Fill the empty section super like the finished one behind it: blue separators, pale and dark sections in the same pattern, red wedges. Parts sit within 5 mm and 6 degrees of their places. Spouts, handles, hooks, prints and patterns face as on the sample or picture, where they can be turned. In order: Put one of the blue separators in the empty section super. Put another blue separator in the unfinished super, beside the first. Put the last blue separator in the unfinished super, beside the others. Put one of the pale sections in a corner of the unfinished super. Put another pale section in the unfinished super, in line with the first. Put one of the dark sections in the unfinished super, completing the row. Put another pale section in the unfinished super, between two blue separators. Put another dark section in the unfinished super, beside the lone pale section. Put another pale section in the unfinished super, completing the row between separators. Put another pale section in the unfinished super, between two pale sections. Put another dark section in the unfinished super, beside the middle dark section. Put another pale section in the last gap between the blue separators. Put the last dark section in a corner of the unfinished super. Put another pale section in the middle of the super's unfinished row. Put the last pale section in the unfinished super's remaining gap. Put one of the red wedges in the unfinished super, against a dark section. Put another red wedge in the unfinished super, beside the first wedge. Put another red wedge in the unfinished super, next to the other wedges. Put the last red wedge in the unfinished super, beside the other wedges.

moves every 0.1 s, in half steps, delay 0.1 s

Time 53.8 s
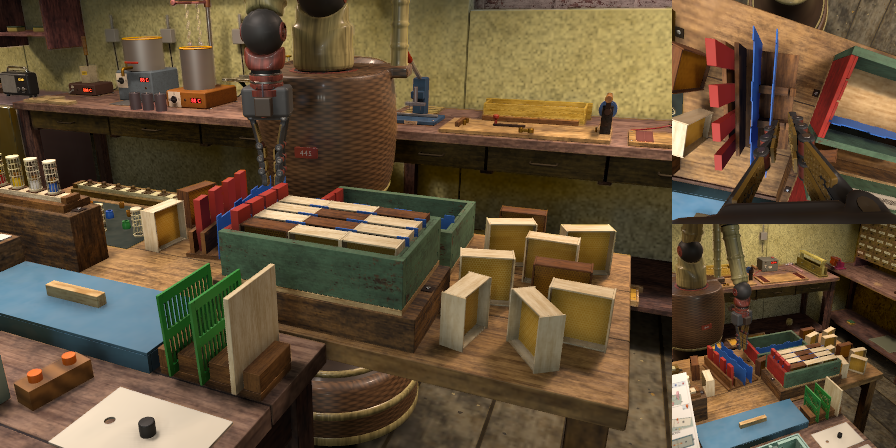C520 R464580545501600499599499486014e475419595

R479508510499514502500
R489506507499508502500
R494504504
hold
hold
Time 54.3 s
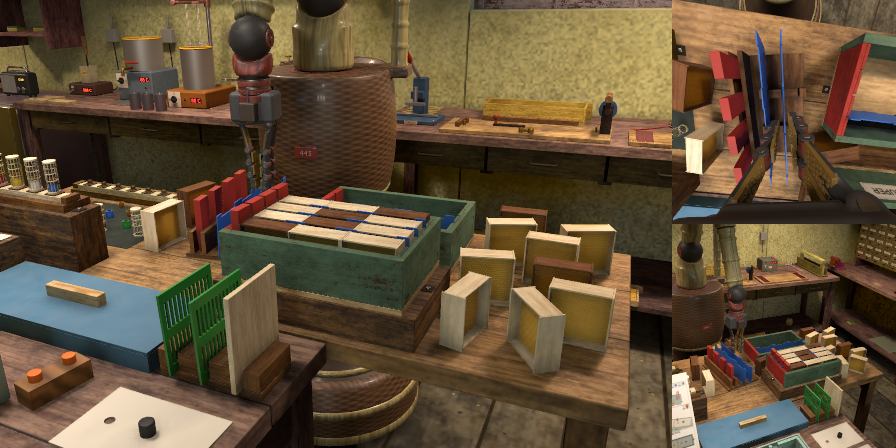C520 R459583547500600499597499474014e472420594

hold
R499514502
R497534503
R497548503
R497548501500500500500
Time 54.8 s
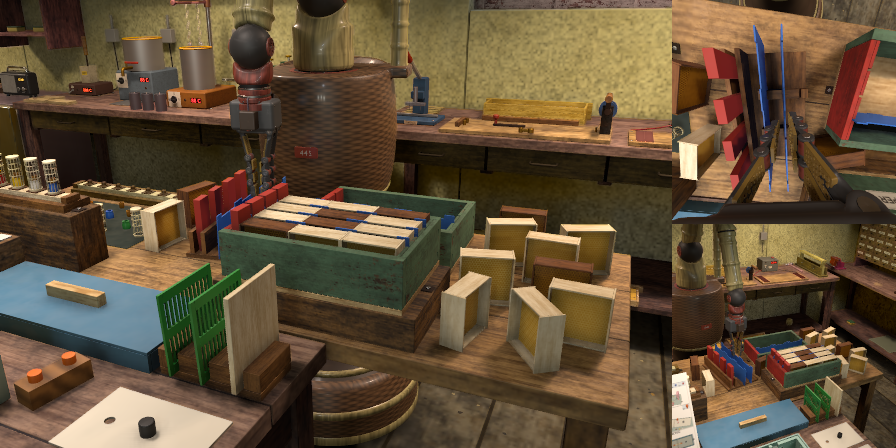C520 R459588547500600499597500474014e471423592

R499544504
R499536504500500500500
R501520504
hold
hold
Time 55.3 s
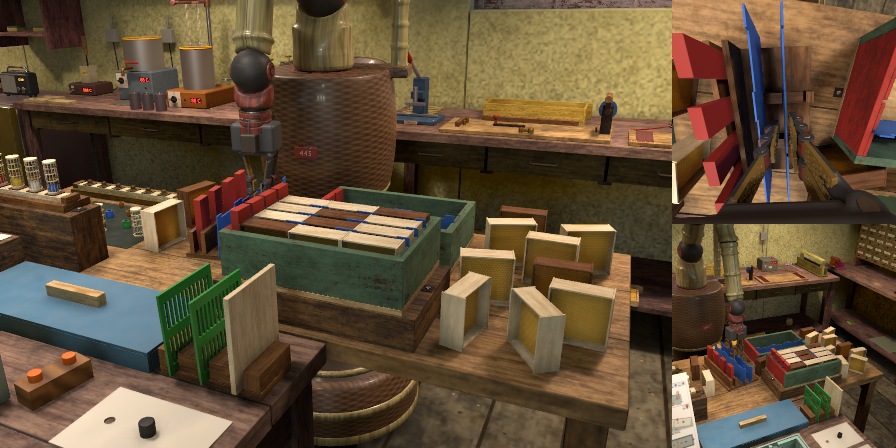C520 R459597547500600500597500474014e470431586

R499496502500500500486
hold
R497498501
hold
R499498502
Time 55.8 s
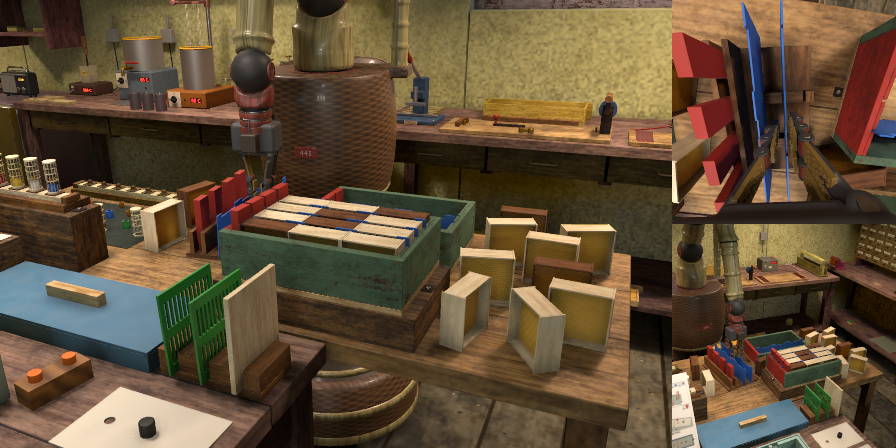C520 R459597547500600500597500474013e470431586

hold
hold
hold
hold
hold
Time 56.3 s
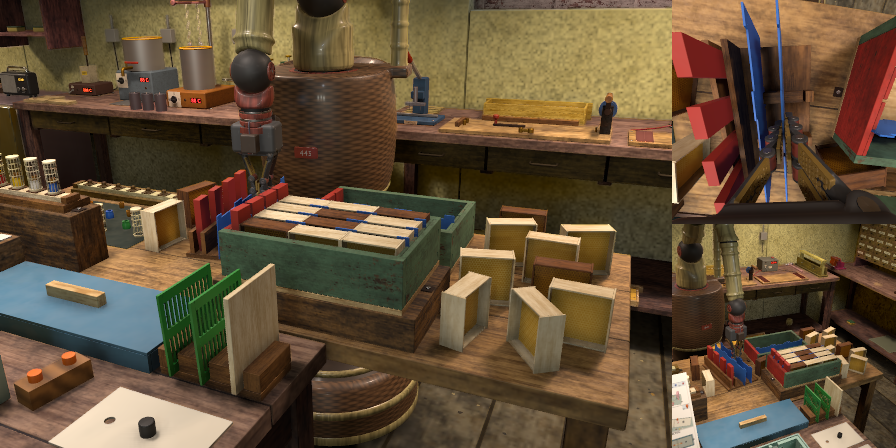C520 R459597547500600500597500474002e470431586

hold
hold
hold
hold
R499472504
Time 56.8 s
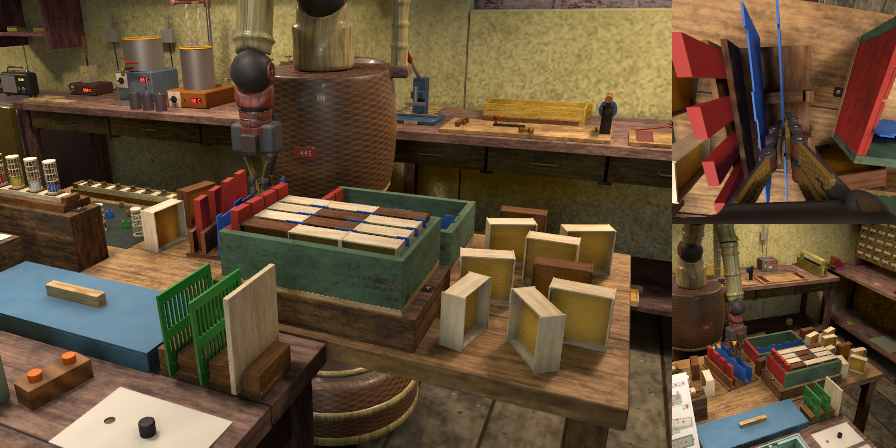C520 R459597547500600500597500474001e470431586

R499442502
R498412499
R499396502
R499386502
R499384502
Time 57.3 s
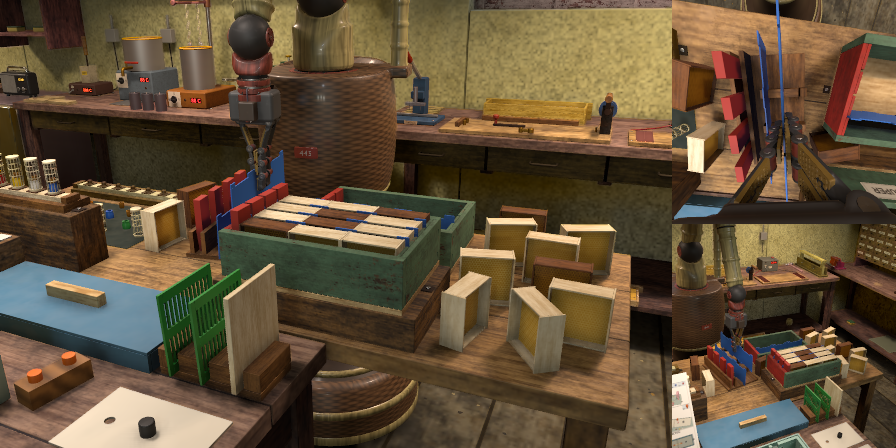C520 R459579547500600499597500474001e472420595

R498384499
R503388499501498498500
R520408497501486498500
R541436494501474498500
R553468489500466500500
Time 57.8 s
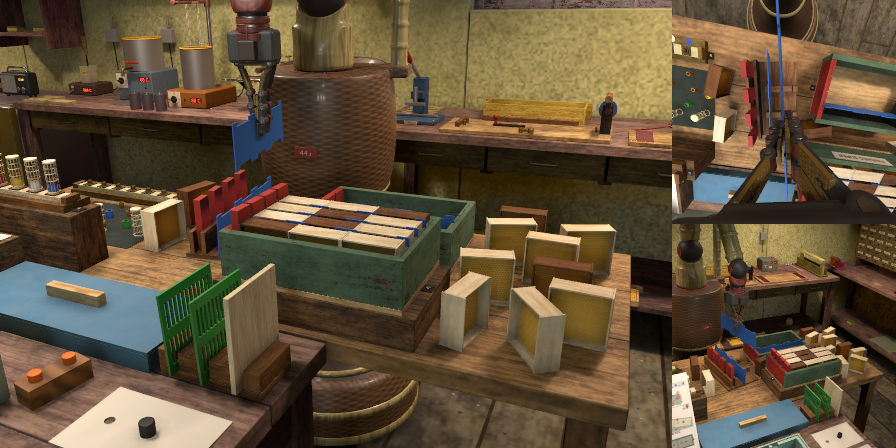C520 R462553547501600499598499480001e478403612

R560492488501464498500
R562506488499462497500
R561512490499462497500
R560516492499462497500
R560520492499462497500
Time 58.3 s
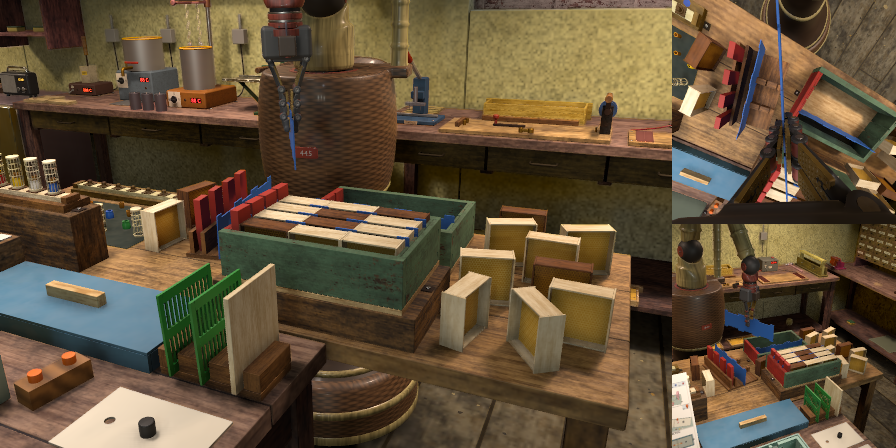C520 R478553543501600500599499514001e484403611

R558520491497462497500
R559520490497462497500
R559520490496462499500
R561522490498462499500
R561522490499462497500
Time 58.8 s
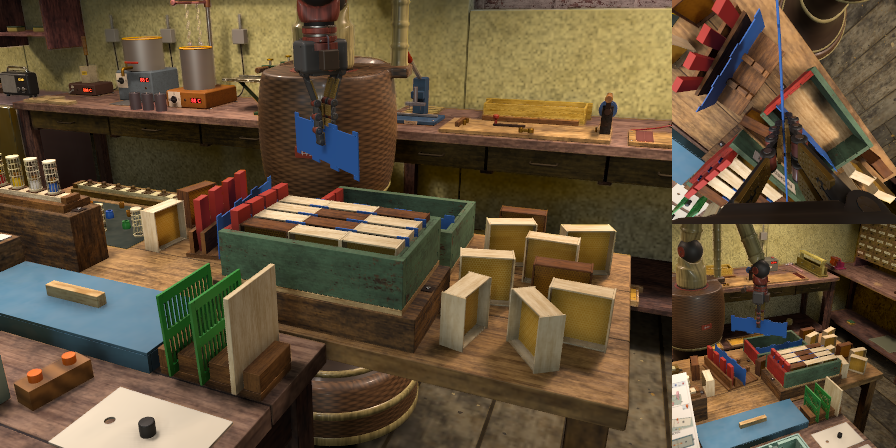C520 R494559540502600499588499547001e491406606

R558520491499462497500
R558522491497462497500
R559522490497462497500
R560524492498462499500
R559524490496462499500
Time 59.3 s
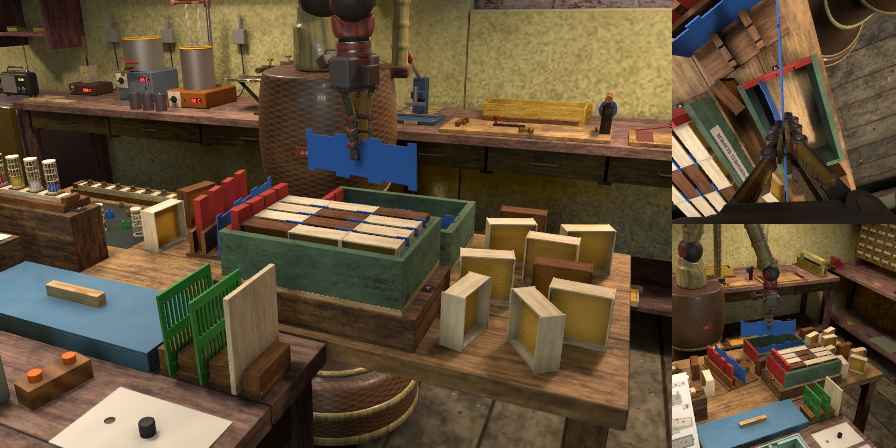C520 R510566537503600499567499575001e499411600

R557526491497464497500
R547524494499470497500
R534520495498478499500
R520516497498486499500
R510510502499492497500
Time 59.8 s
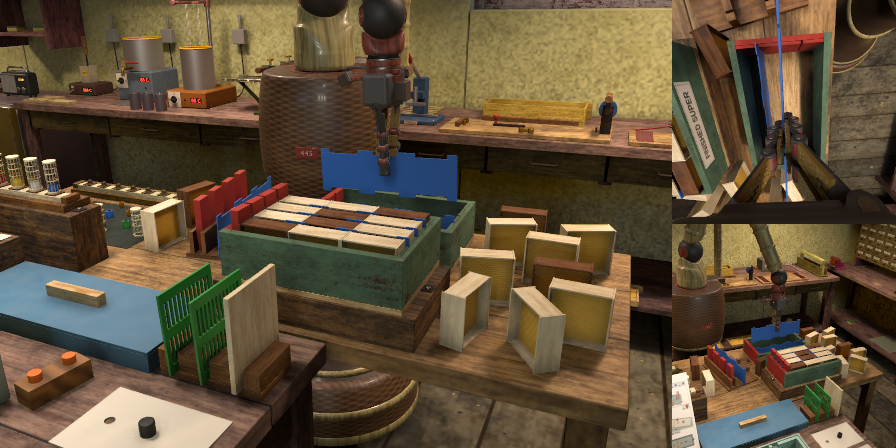C520 R523573534504600498544500590001e506417594

R503506503
hold
hold
hold
R501502503499500502500
R501508503497500501500
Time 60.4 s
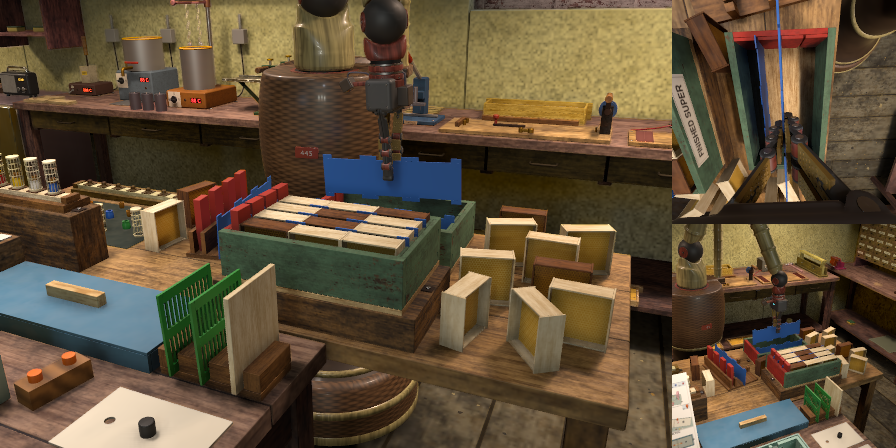C520 R524575534505600498542500591001e507419593

R501514503
R499514504
R494510504
R492502504
R497506503501500504500
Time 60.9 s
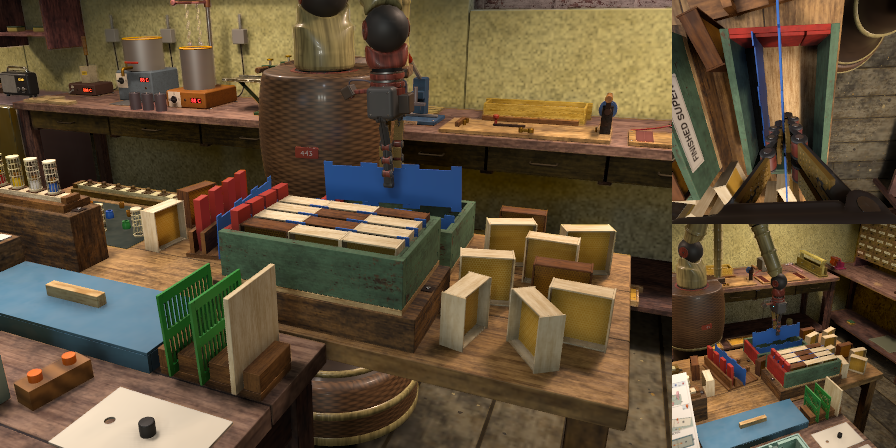C520 R524579534504600497542501591001e508421592

R502516501503500510500
R504516501
R501508503
hold
hold
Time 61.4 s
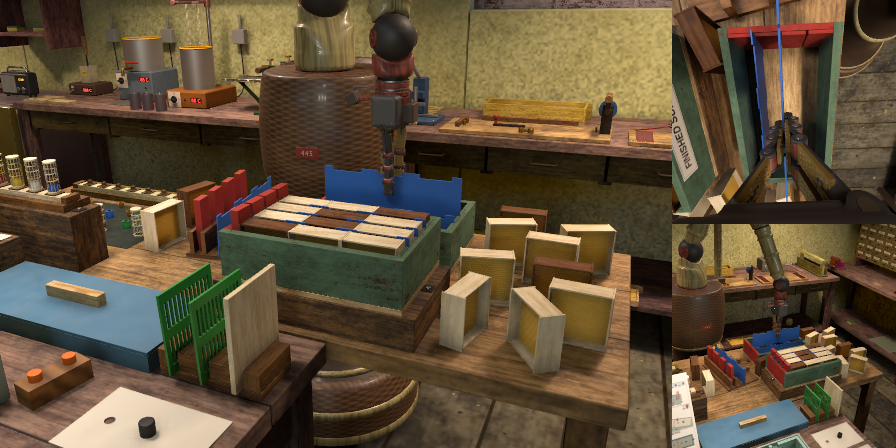C520 R524583534500600499542501591001e510424589

R499496502
hold
hold
hold
R499514502502500501500
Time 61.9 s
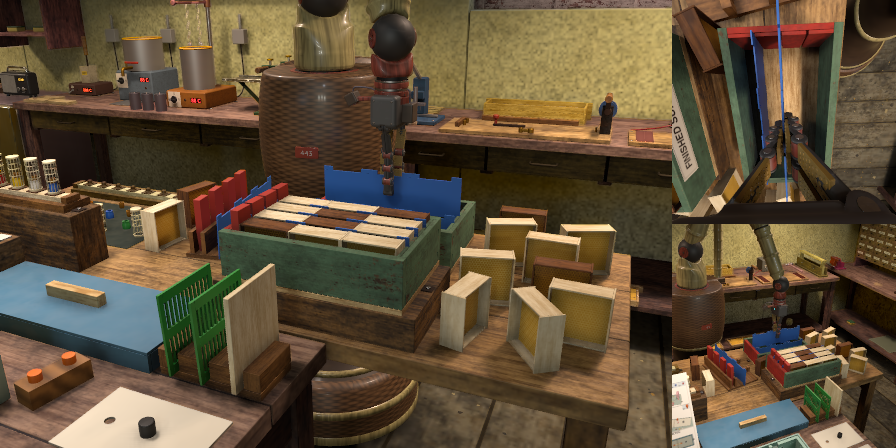C520 R524583534500600499542501591001e510424589

R499536502
R499554502
R499554502
R499544504
R499528504498500499517
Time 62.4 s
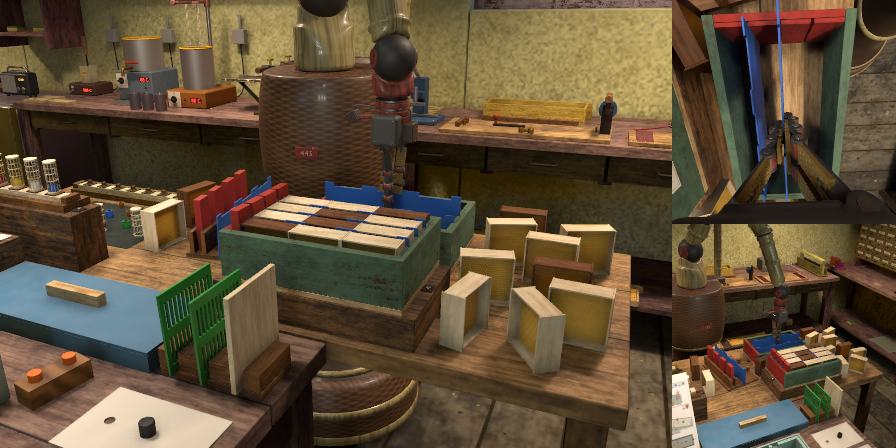C520 R524593534499600500542500591001e512432584

R499512504
R497502501
R497498501
hold
hold
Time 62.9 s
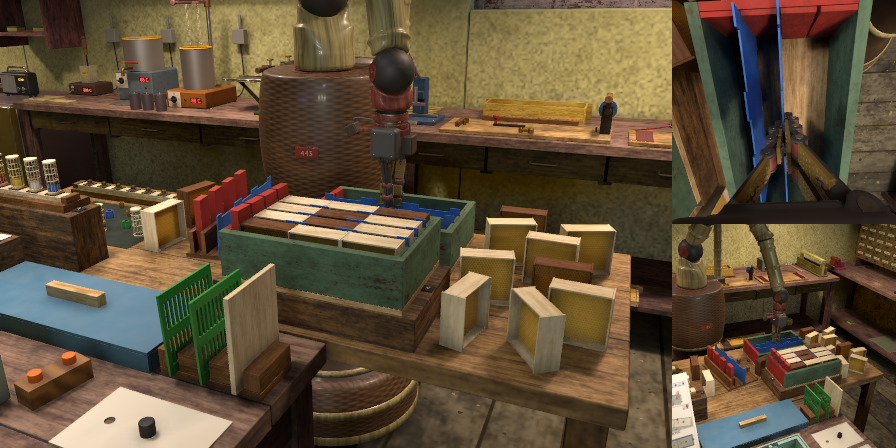C520 R524597534499600500542501591005e512435582

hold
hold
hold
hold
hold
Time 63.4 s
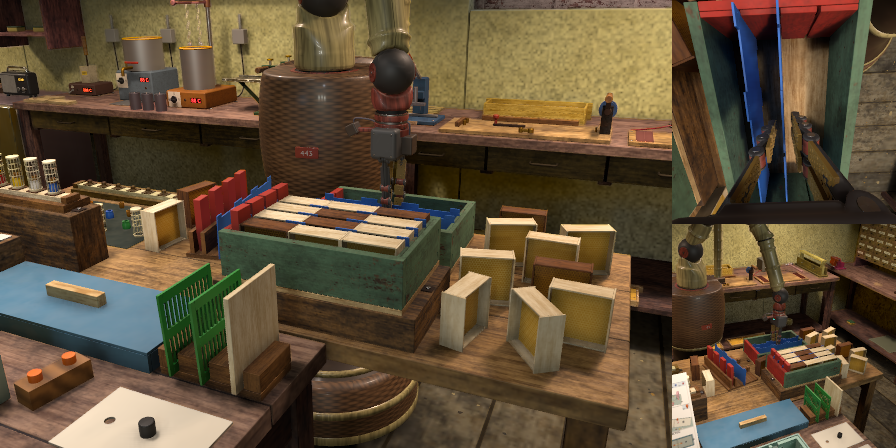C520 R524597534500600500542501591023e512435582

hold
R499472502
R499444502
R497414501
R490406505502504501500
R467424509502518501500
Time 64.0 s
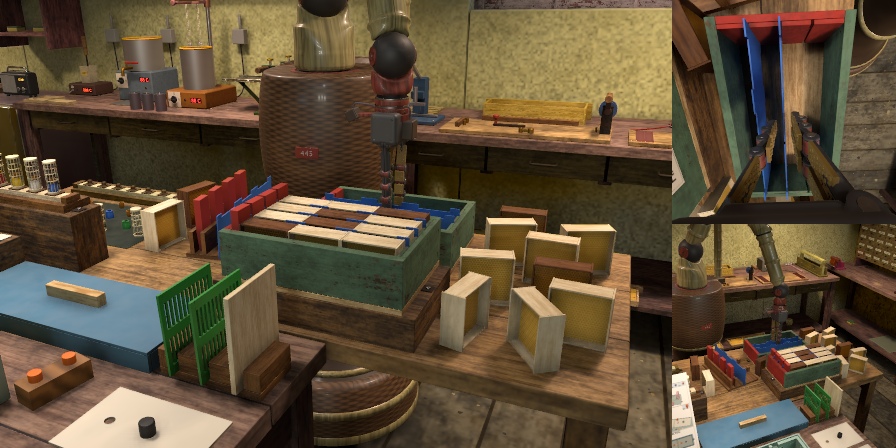C520 R524588534500600499542501591023e511428586

R444458514500530500500
R430484517500536500500
R429490515500538500500
R430494517500538500500
R430496517500538500500
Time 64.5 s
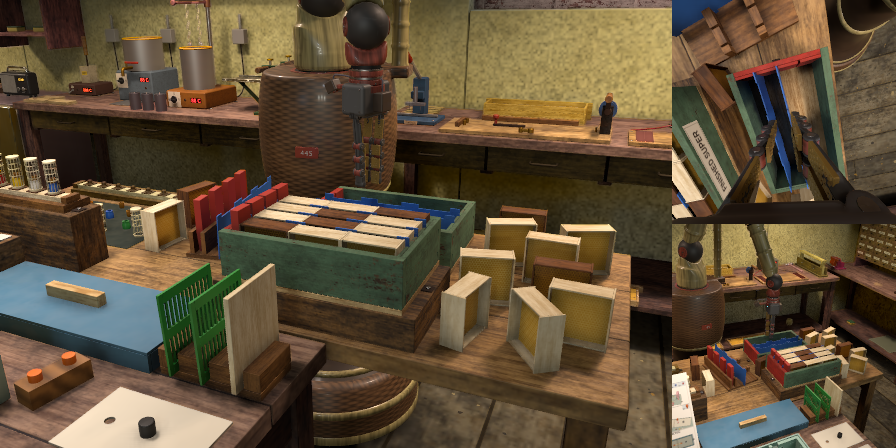C520 R511577537500600499563500577023e502419593

R429498519502538501500
R430498517502538501500
R430500517499538502500
R430500517499538502500
R431498515499538502500
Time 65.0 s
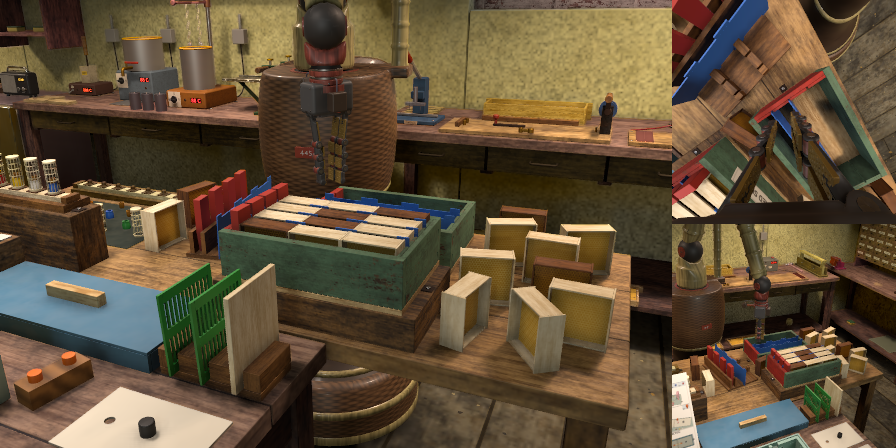C520 R492577541500600500586500551023e492418594

R431498515500536500500
R430500517500536500500
R430500517499538502500
R432500518501538503500
R433500516501538503500
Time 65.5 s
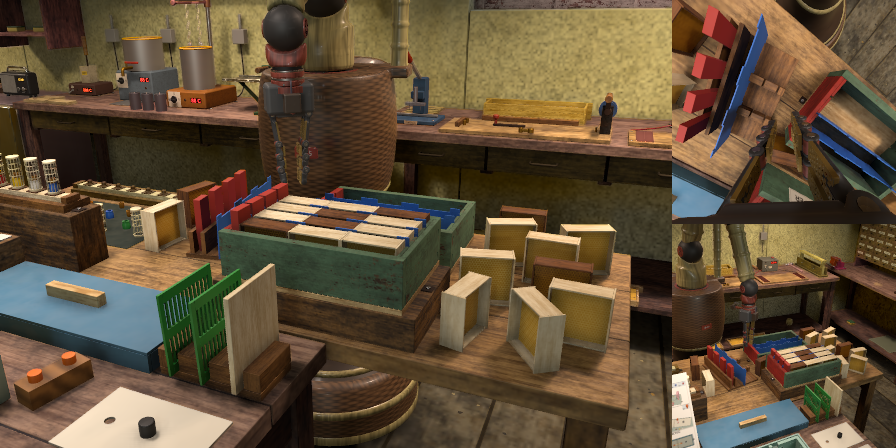C520 R474578544501600499598500519023e481417596

R431502515499538502500
R431504515500536500500
R437506515500534500500
R444508514499530502500
R460510511499522502500
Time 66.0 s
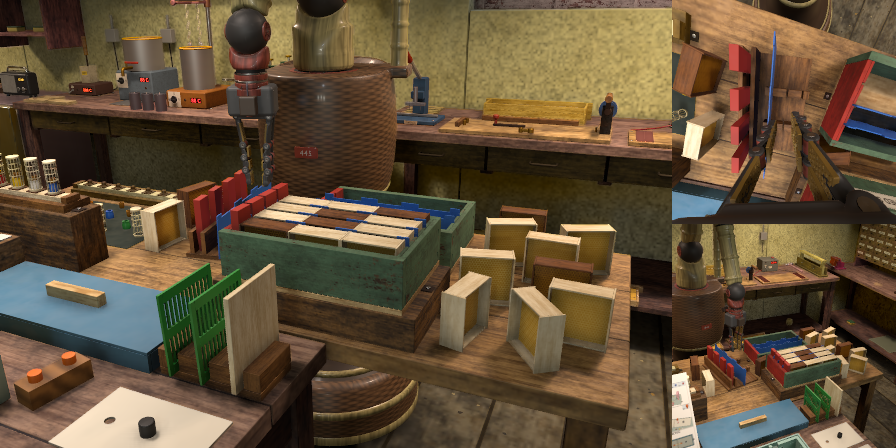C520 R456580548501600500599499486023e471419597

R474508508499512502500
R488506504499506502500
R495504502
R499502502
R499500502500500500500
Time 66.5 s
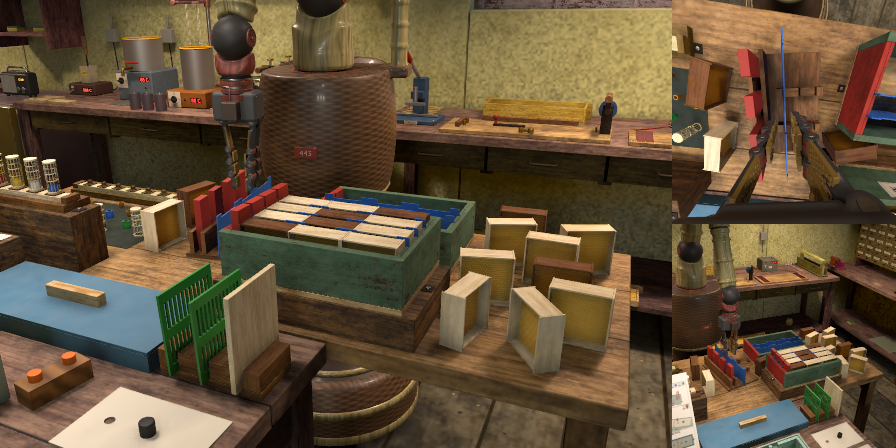C520 R450582549500600499597500474023e467420596

hold
hold
R501514504
R502532505
R501546504
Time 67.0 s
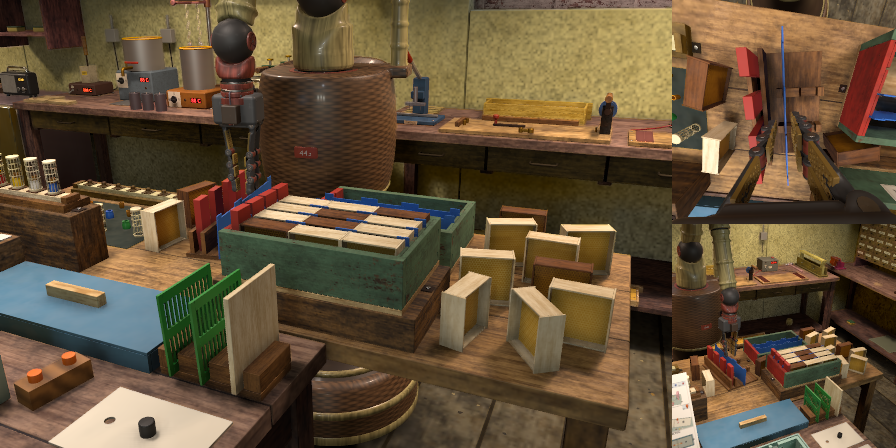C520 R450585550500600500597500474023e467421595

R499546502
R499544502
R499536502
R499520504
hold
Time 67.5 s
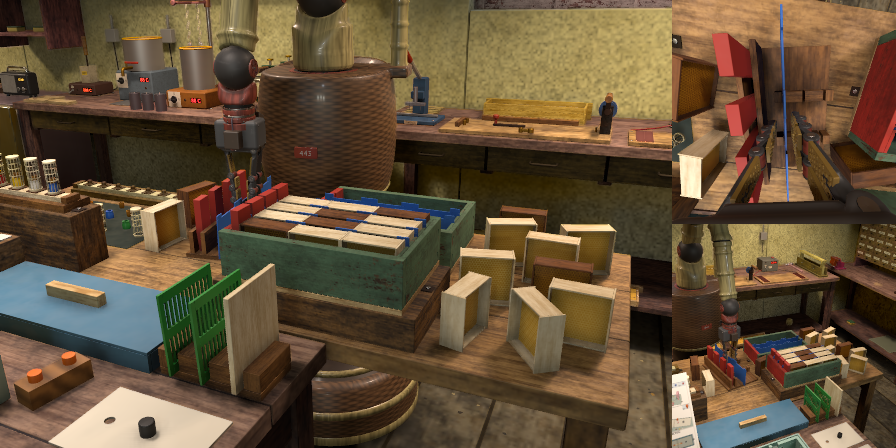C520 R450597550500600500597500474023e465430589

hold
R501496503500500500477
hold
R500498500
hold
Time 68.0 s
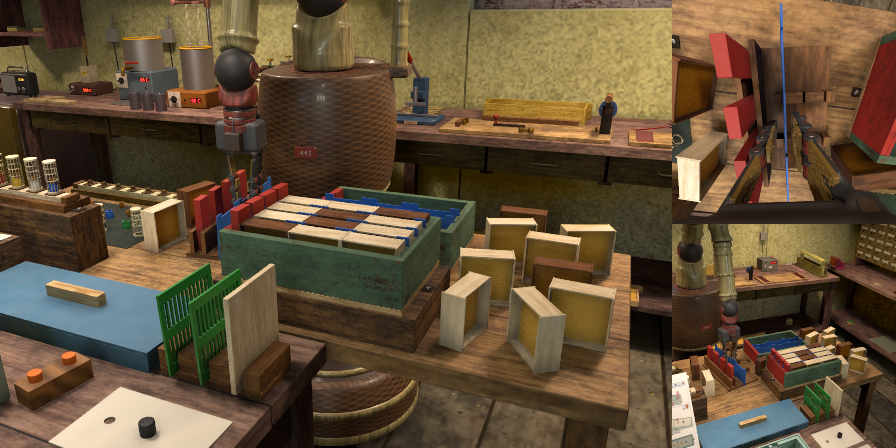C520 R450597550500600500597500474023e464431588

hold
hold
hold
hold
hold
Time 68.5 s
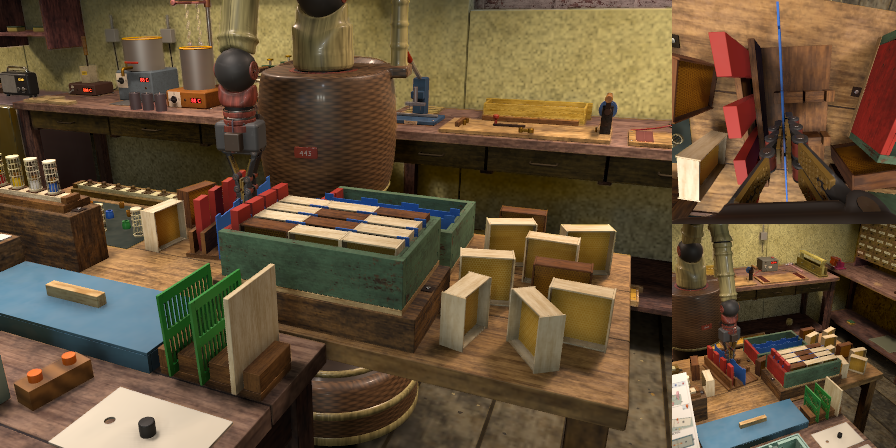C520 R450597550500600500597500474002e464431588

hold
hold
hold
hold
hold
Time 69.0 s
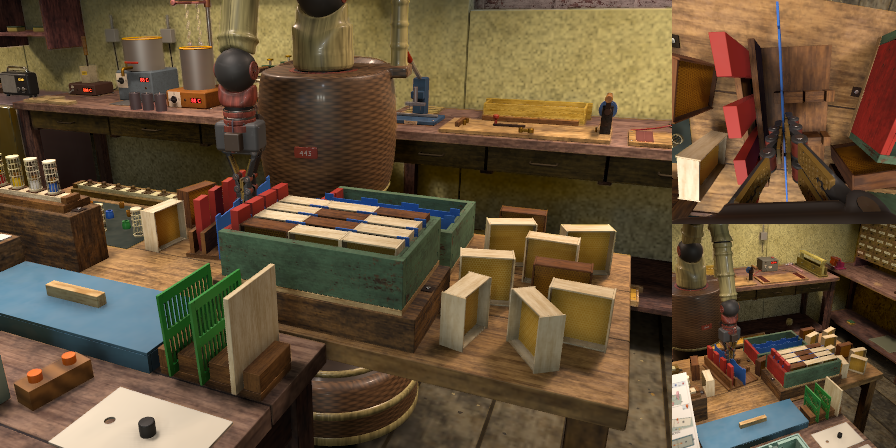C520 R450597550500600500597500474001e464431588

R499470502
R499440502
R498406499
R501390504
R500380500
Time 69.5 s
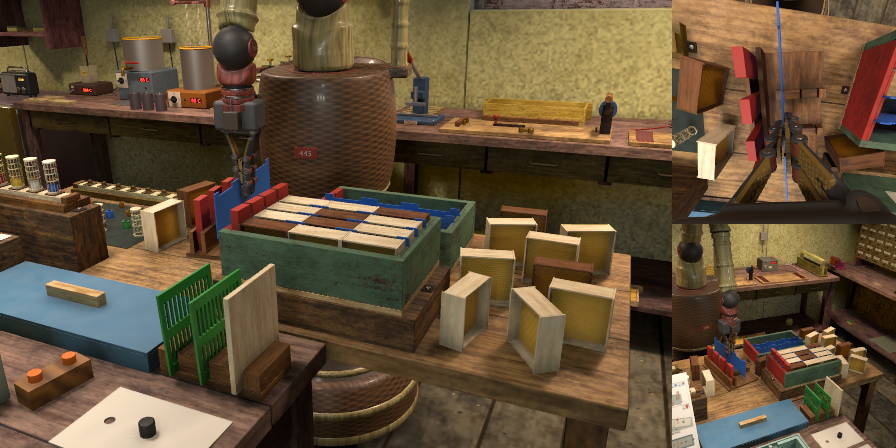C520 R450584550500600499597500474001e466423594

R502382501
R511388498501494498500
R526400499501486498500
R548432498501476498500
R565466496501466498500
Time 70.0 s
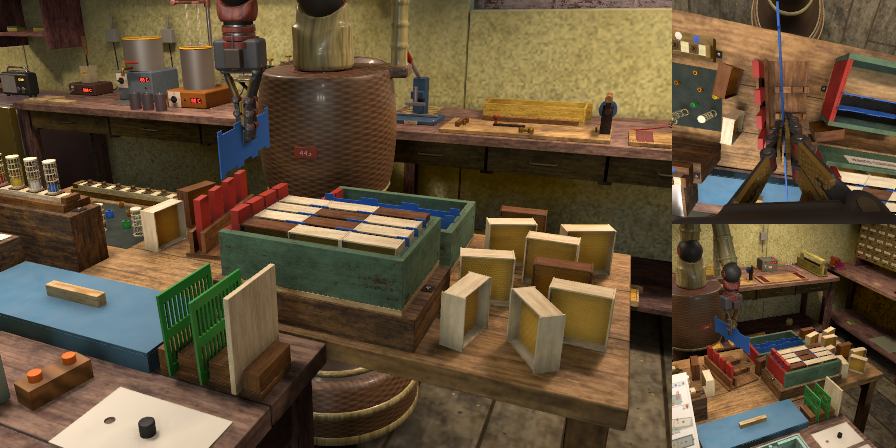C520 R454556550500600499598500481001e474405611

R576494496501460498500
R579506495501458498500
R578514496499460497500
R577516498499460497500
R575516499499460497500
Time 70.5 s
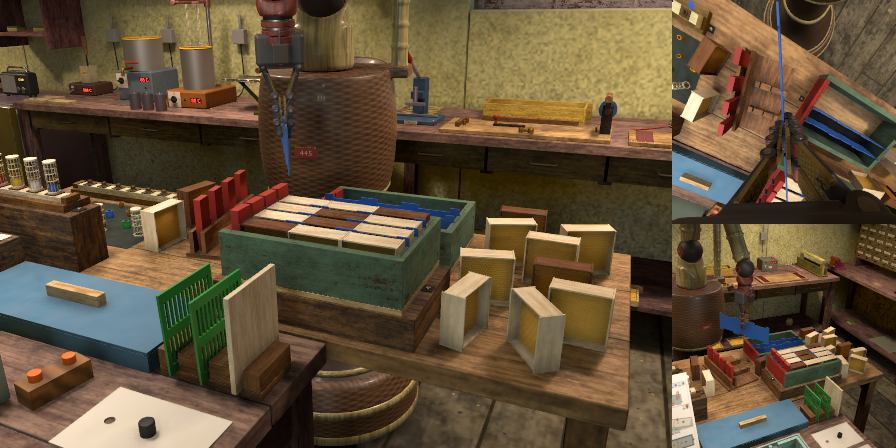C520 R474556548501600499599499516001e483404612

R575518498499460497500
R576518496497460497500
R576518496497460497500
R575518498497460497500
R575520498499460497500
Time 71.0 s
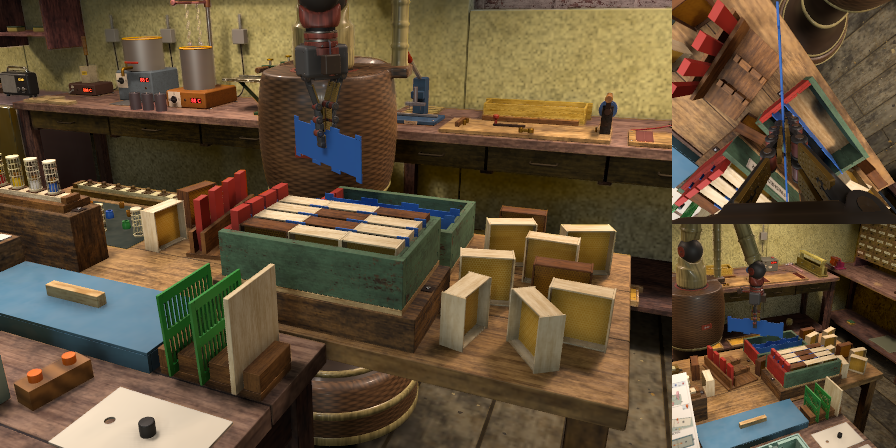C520 R495562546502600499586499550001e491406608

R576518496499460497500
R575518493497460497500
R576520496497460497500
R575522498497460497500
R572522496498462499500
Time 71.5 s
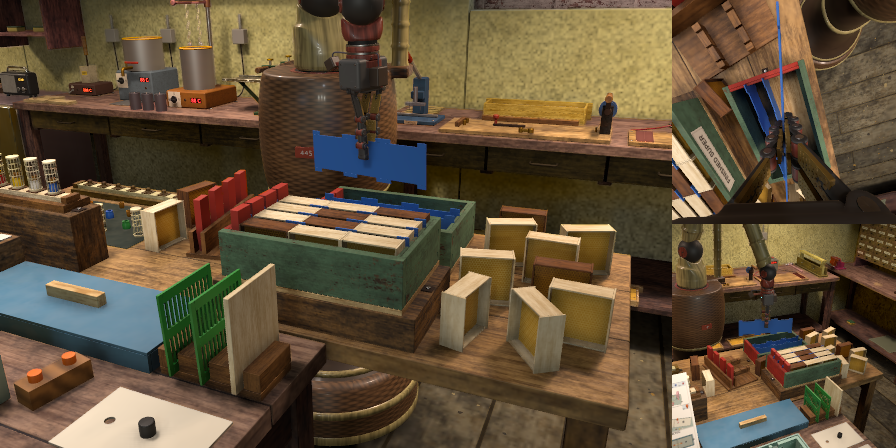C520 R515568544503600498563499578001e501410603

R563524497498466499500
R548522498499476497500
R529518502499484497500
R513510500499492497500
R504506501
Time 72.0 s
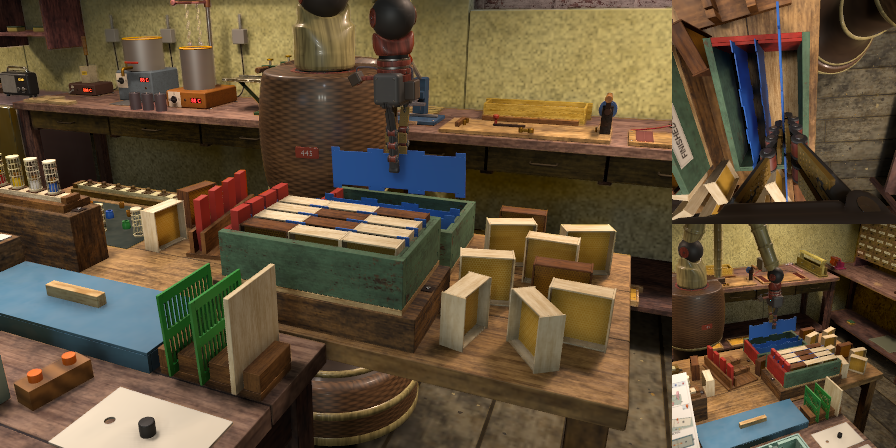C520 R528574544504600498543500590001e510416599

hold
hold
hold
R499502502
R499508502
R499514502
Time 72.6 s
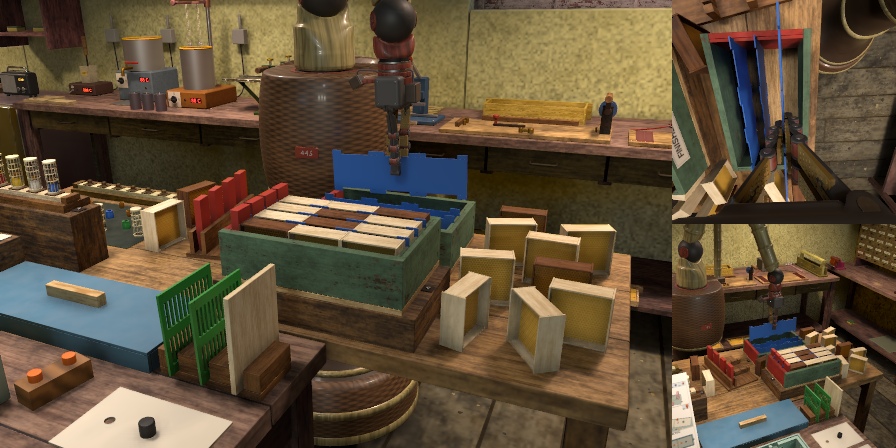C520 R529575543504600498542500591001e510417598

R497516503
R494510504
R494502504
R497506503501500504500
R501516503504498508500
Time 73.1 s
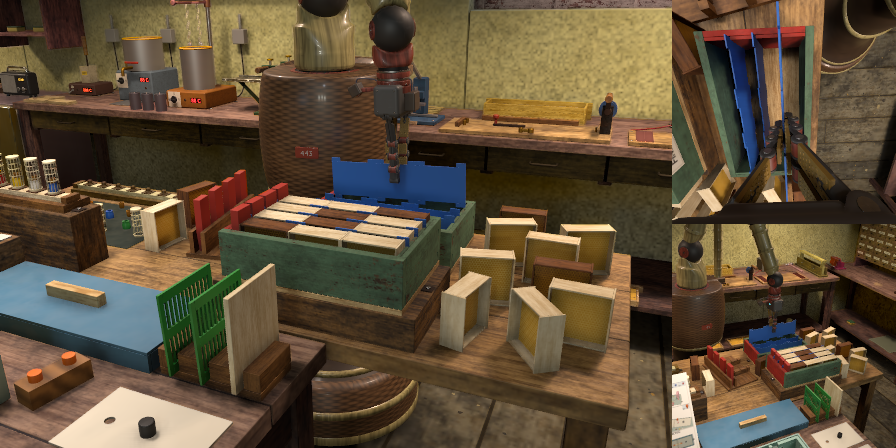C520 R528579543504600498542500591001e510419596

R504516501502498507500
R502508501
hold
hold
R497516503500500500500
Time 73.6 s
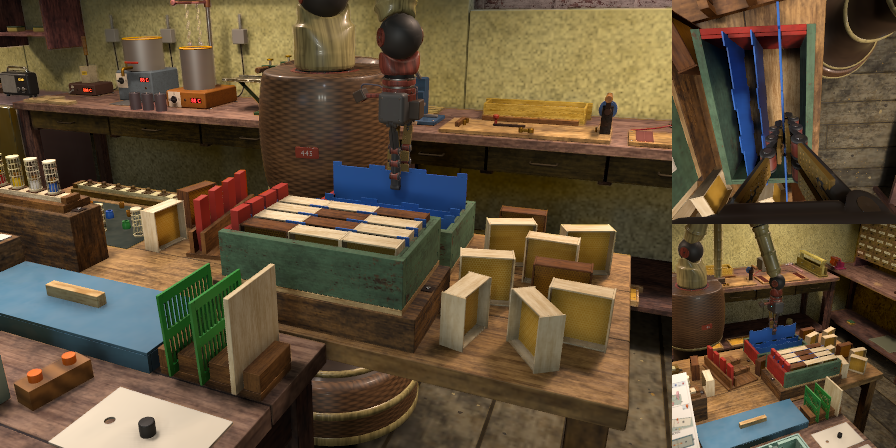C520 R529583543500600499542500591001e513422594

R497538503
R497554501
R497556501
R499546504
R499530504500500500517
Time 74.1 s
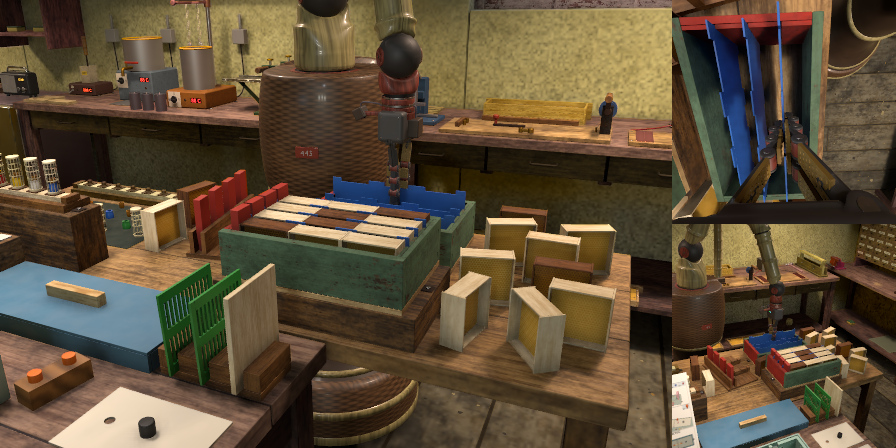C520 R528593543500600500542500591001e515430588

R499514504
hold
hold
hold
hold
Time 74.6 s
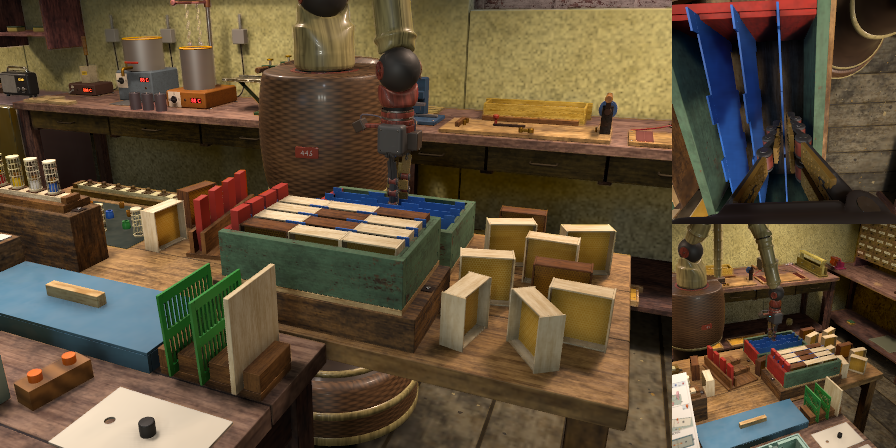C520 R528598544500600500542500591012e515433586

hold
hold
hold
hold
hold
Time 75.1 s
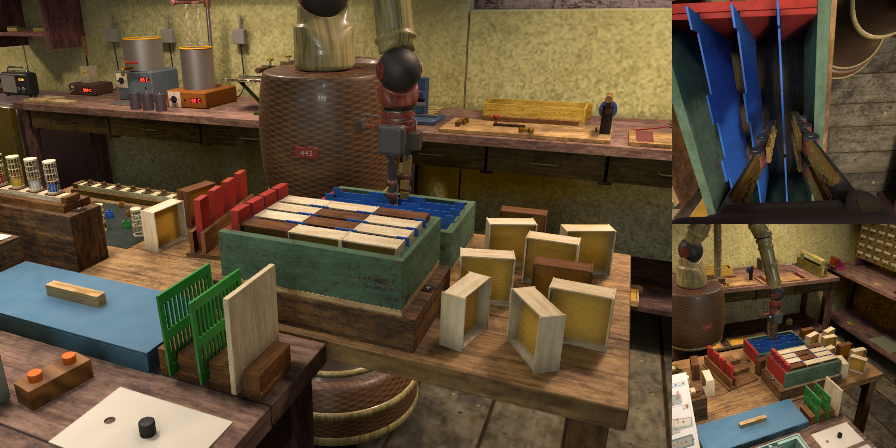C520 R528598544500600500542500591023e515433586

R497472501
R499446502500500500521
R501416498
R508406496500500500500
R534422470
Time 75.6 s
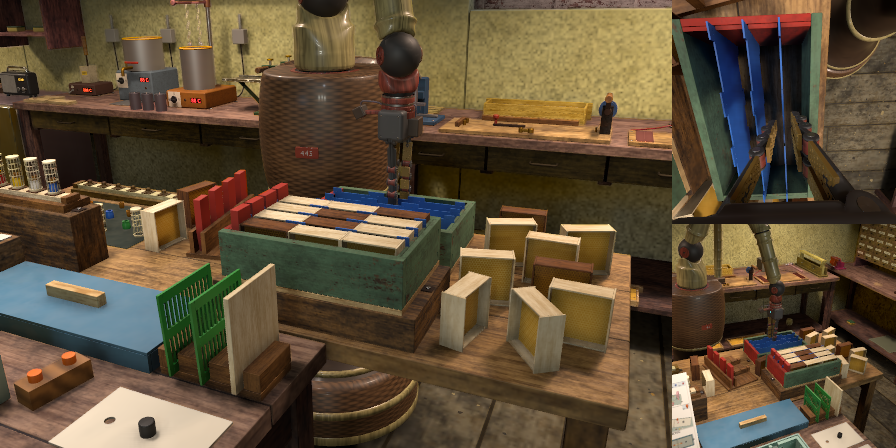C520 R528588543500600500542500591023e514426590

R562456448
R579484429
R582496426
R581498429498502499500
R580496433
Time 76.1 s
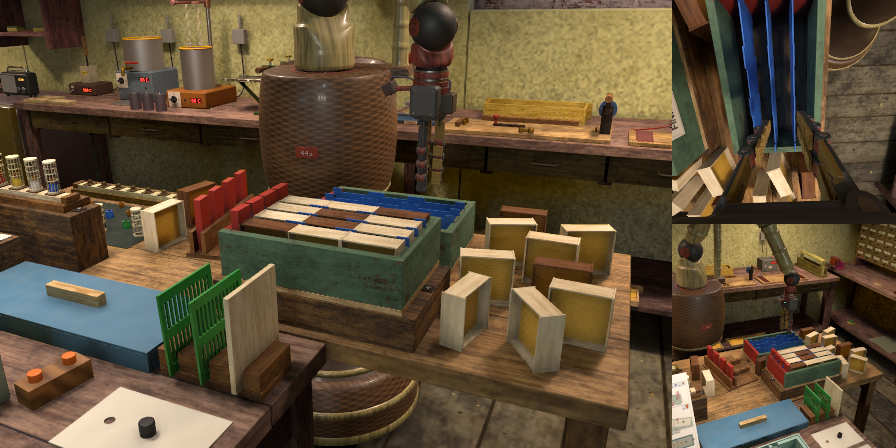C520 R544578529499600501542500591044e520426589

R580498433
R580500431
R581502429
R581502429
R578502431
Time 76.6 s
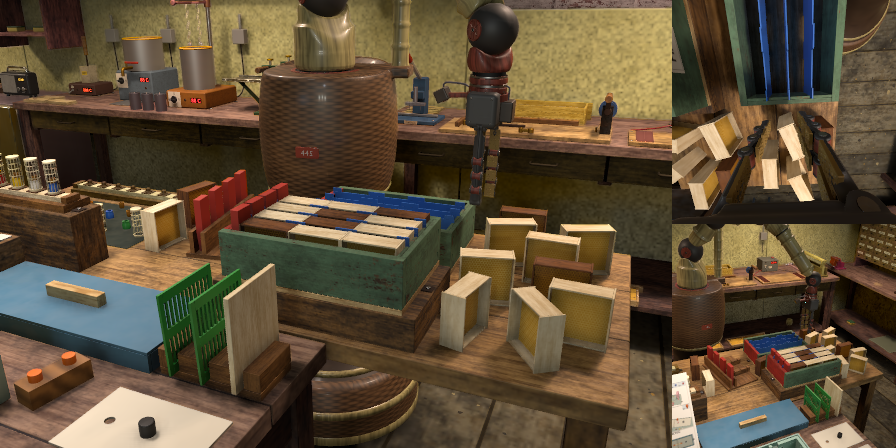C520 R565579511499600500543500590044e531438581

R578502432
R572506437
R562510446499502497500
R543512463
R525510479
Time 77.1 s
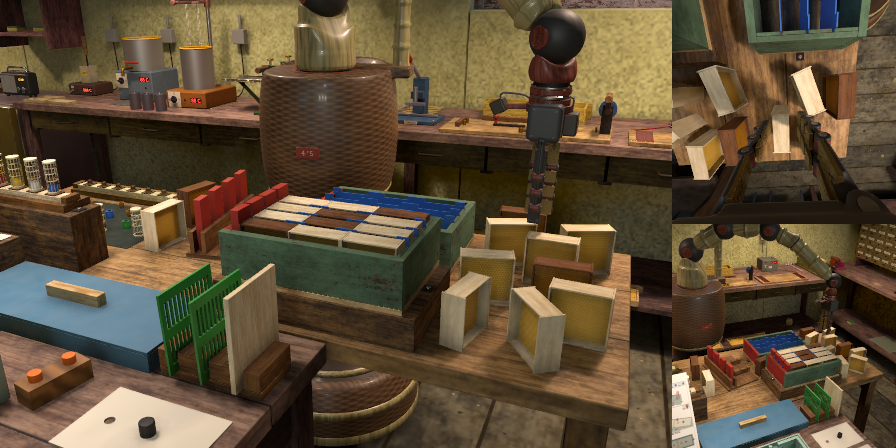C520 R585581493499600501543500590044e541457572

R511506493496500499500
R503502499
R499500502
hold
hold
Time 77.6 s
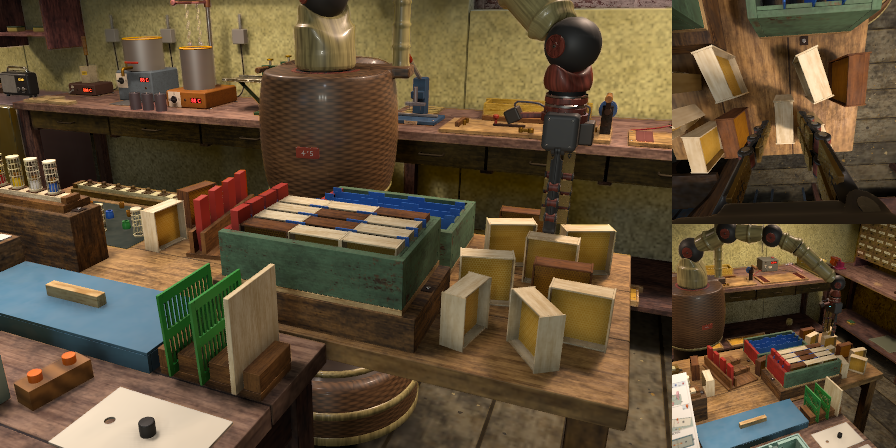C520 R589584490500600500544501590044e543463571

hold
R499508504
R499520504
R499526504
R499522502
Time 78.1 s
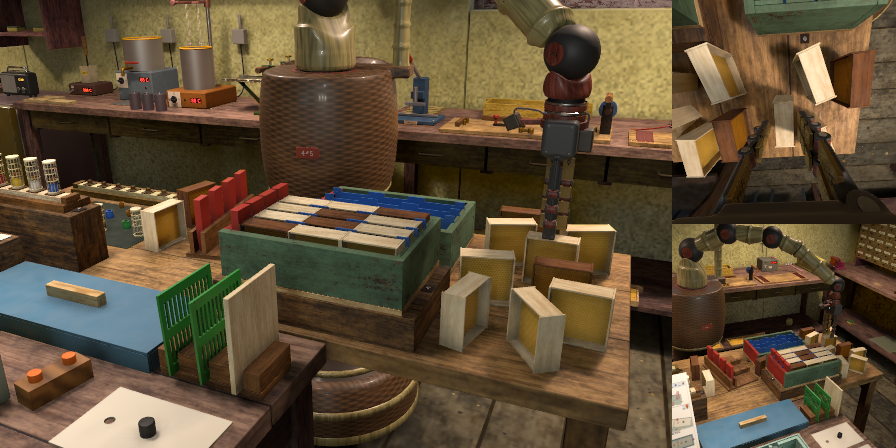C520 R589587490500600499544501590044e543464571

R499512504
hold
hold
R497496503500500500484
hold
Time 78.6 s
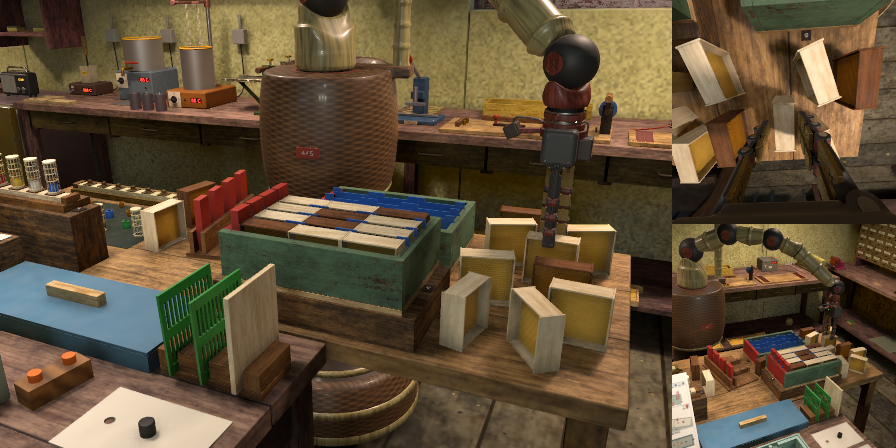C520 R589590490500600499544501590044e544467570

hold
hold
R499496504
hold
hold
